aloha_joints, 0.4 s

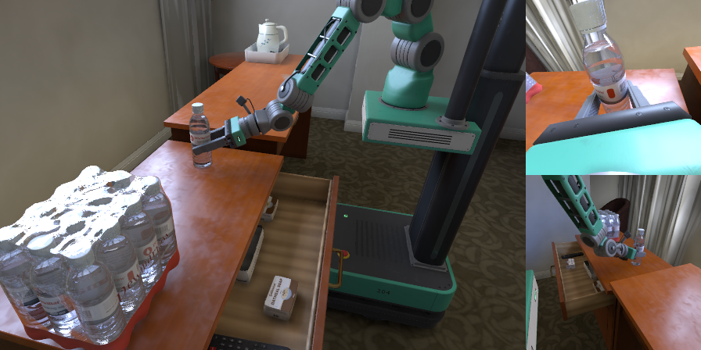R joints -37 32 44 76 20 -38 18, 665 337 774, 88 32 -36, 35 -94 1, 53. Torso joints 446. Camera 267 1168 1228, 19 -83 -52, -97 -24 3
[-0.649, 0.553, 0.766, 1.320, 0.350, -0.659, 0.320, 0.48, 0.446]

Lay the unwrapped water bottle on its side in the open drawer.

[-0.620, 0.305, 0.739, 1.530, 0.227, -0.518, 0.129, 0.45, 0.446]
